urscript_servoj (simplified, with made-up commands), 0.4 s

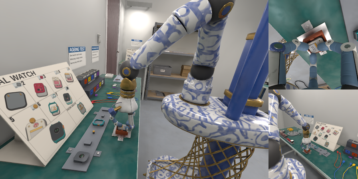R joints -75 45 -48 116 51 42 47, 390 243 828, 0 0 -100, 61 -79 0, 22, tips 0 -20 133, 16 9 133, -15 9 133. Torso joints 521. Camera 298 702 1170, 14 -93 -33, -98 -18 9
servoj([-1.3007, 0.7798, -0.8314, 2.0322, 0.8821, 0.7357, 0.8194])
rq_move(216)
set_thumb([0.000, -0.020, 0.133])
set_index([0.016, 0.009, 0.133])
set_middle([-0.015, 0.009, 0.133])
set_torso([0.521])

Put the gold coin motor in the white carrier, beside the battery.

rq_move(203)
set_thumb([0.000, -0.022, 0.133])
set_index([0.020, 0.012, 0.133])
set_middle([-0.019, 0.012, 0.133])
